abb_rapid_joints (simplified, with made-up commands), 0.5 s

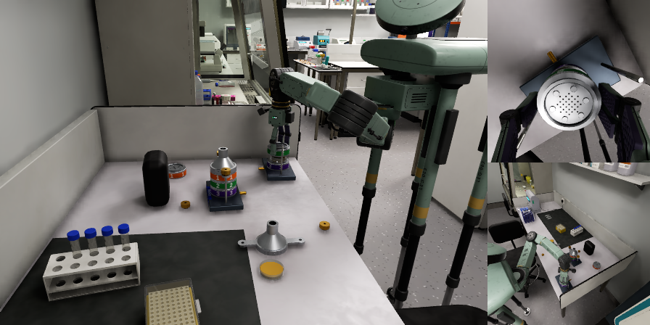R joints -48 110 68 130 61 93 -42, 525 -131 895, 0 0 -100, -70 -71 0, 79. Torso joints 553. Base. Camera 957 965 1312, -25 -89 -38, -97 26 1
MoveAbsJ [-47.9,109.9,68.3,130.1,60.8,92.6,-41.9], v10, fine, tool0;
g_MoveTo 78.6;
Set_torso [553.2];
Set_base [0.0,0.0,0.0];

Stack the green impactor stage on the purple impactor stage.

MoveAbsJ [-47.8,108.6,71.8,132.5,64.1,90.1,-42.9], v60, fine, tool0;
g_MoveTo 68.9;
Set_base [-0.1,-0.1,0.0];
